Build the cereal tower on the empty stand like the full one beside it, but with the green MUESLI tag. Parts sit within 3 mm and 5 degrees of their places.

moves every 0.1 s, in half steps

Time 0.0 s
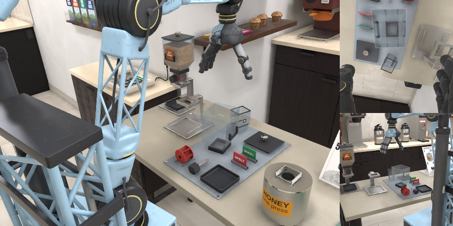C528 R547597516500600500423500564152t500408676i530590678m500590678r470590678e476525425

hold
B495500500
B482500500
B465500500
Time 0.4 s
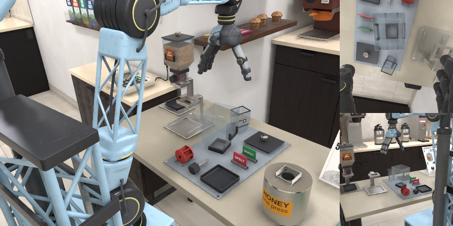C528 R544598513499600499423500564152t500408676i530590678m500590678r470590678e475525423

B453500500
B451500500
B457500500
B469500500
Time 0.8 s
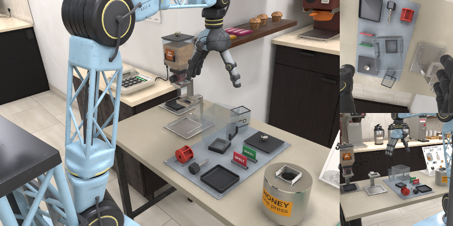C528 R532597498500600500423500564152t500408676i530590678m500590678r470590678e463525409

hold
hold
hold
hold
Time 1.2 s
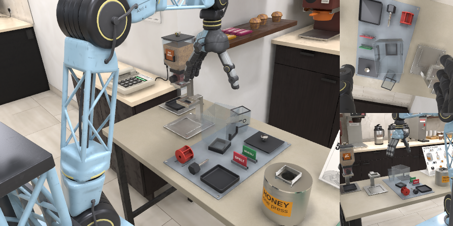C528 R531597497500600500423500564152t500408676i530590678m500590678r470590678e460525406

hold
hold
R513516510500504500500t500502500i500498500m500498500r500498500
R526532521500508500500t500505500i500495500m500495500r500495500
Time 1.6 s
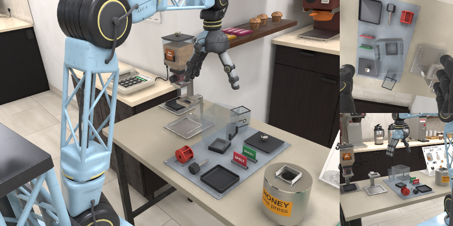C528 R532599498500600500424500565152t500409676i530589678m500589678r470589678e461525407

R542550535500512500500t500508500i500492500m500492500r500492500
R549556544500514500500t500510500i500490500m500490500r500490500
R557560549500516500500t500510499i500489499m500489499r500489499
R560562551500518500500t500509499i500489499m500489499r500489499
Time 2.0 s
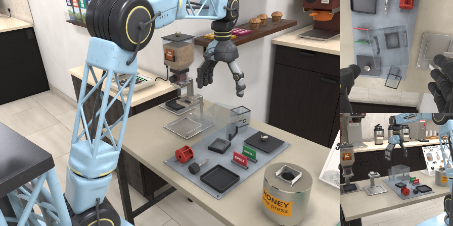C528 R543611507499600499432500573133t500420676i530576678m500576678r470576678e472529415

R562562552502522498500t500507500i500490500m500490500r500490500
R562562554502522498500t500506500i500490500m500490500r500490500
R562564554502520498500t500506500i500489500m500489500r500489500
R560564553500520498500t500507500i500488500m500488500r500488500
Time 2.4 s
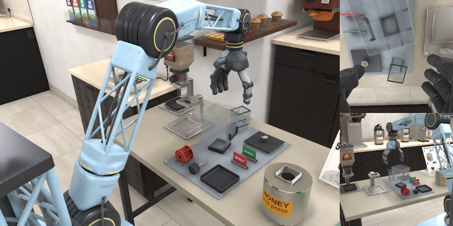C528 R556623518499600500443500582113t500427676i530563678m500563678r470563678e485537426

R555562547500518498500t500508499i500495500m500495500r500495500
R547560542502516498500t500509499i500495500m500495500r500495500
R535552530502512498500t500509500i500496500m500496500r500496500
R524542519502508498500i500499500m500499500r500499500
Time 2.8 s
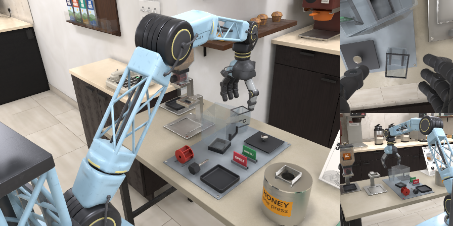C528 R564635526499600499452500588097t500436676i530557678m500557678r470557678e494546436

R509524507t500507501i500494500m500494500r500494500
Rt500499500i500499500m500499500r500499500
Rt500502500i500499500m500499500r500499500
Rt500503500i500499500m500499500r500499500
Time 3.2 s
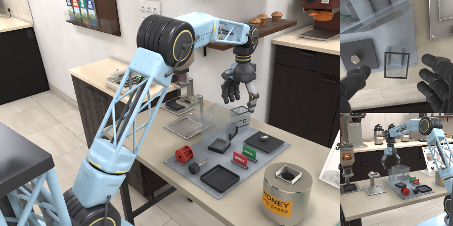C528 R565637526500600500453500588093t500439676i530555678m500555678r470555678e495547437

R500502500t500510500i500494500m500494500r500494500
R500514500500502500500t500503500i500497500m500497500r500497500
R500528500t500504499i500494500m500494500r500494500
R500536500t500505499i500493500m500493500r500493500
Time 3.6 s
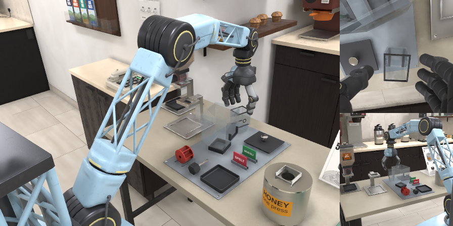C528 R565641526500600500454500589082t500445676i530550678m500550678r470550678e496547437

R500536500t500508500i500490500m500490500r500490500
R500534500t500511500i500489500m500489500r500489500
R500530500t500512500i500488500m500488500r500488500
R500516500t500512500i500495500m500495500r500495500
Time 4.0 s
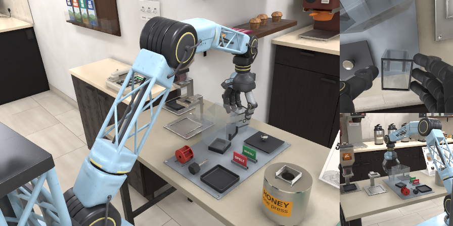C528 R565648526500600500454500589059t500456676i530538678m500538678r470538678e497549438

Rt500506500i500495500m500495500r500495500
Rt500505500i500497500m500497500
Ri500498500m500498500r500498500
Rt500509498i500496499m500496499r500496499
Rt500514497i500493499m500494499r500493499
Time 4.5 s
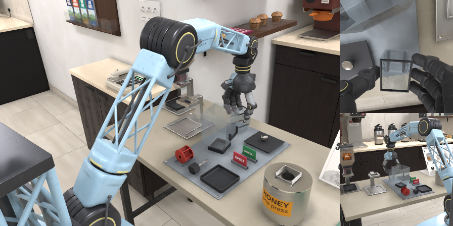C528 R565648526500600500454500589052t500460676i530536678m500536678r470536678e497549438

Rt500515496i500493498m500493498r500493498
Rt500515496i500491498m500491498r500491498
hold
hold
R500478500500506500500
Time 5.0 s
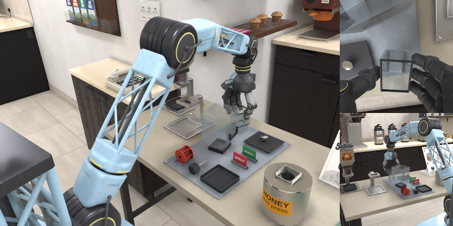C528 R565647526500600500454500589051t500461675i530535678m500535678r470535678e497549438

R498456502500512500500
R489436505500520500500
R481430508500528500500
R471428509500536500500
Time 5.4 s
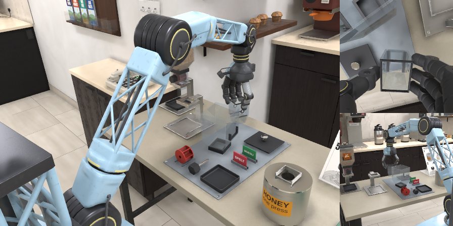C528 R563635527500600500469500595051t500461675i530535678m500535678r470535678e494546438

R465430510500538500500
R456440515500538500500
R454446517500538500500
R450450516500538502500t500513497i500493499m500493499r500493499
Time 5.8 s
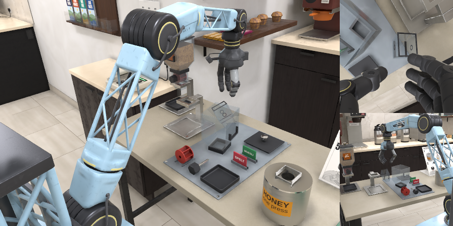C528 R553622530500600500496500600032t500473673i530528676m500528676r470528676e486542437

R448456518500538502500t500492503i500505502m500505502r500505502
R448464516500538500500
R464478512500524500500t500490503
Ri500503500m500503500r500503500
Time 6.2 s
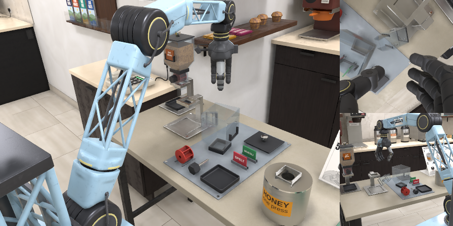C528 R545616533500600500517500598045t500465675i530533678m500533678r470533678e480540438

R502500500
hold
R500500500500500500500t500499500
R498506500500506500500t500495500i500504500m500504500r500504500
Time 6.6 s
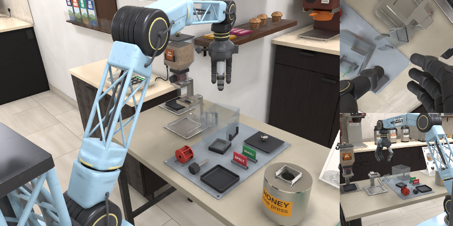C528 R545616533500600500518500598046t500464676i530534678m500534678r470534678e480540438

R496512500498516502500t500492500i500507500m500507500r500507500
R492518497498524502500t500489500i500510500m500510500r500510500
R492524497496532502500t500488500i500512500m500512500r500512500
R489524495496536504500t500489500i500511500m500511500r500511500
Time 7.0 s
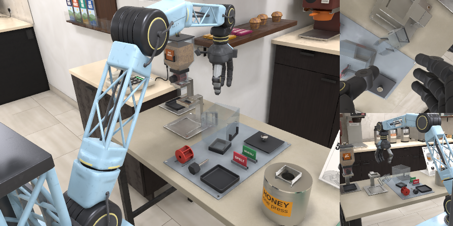C528 R543620532499600498536502593068t500453676i530545678m500545678r470545678e480540439

R486522496496538504500
R487518490498538504500
R483514490498538504500
R485514490498538504500
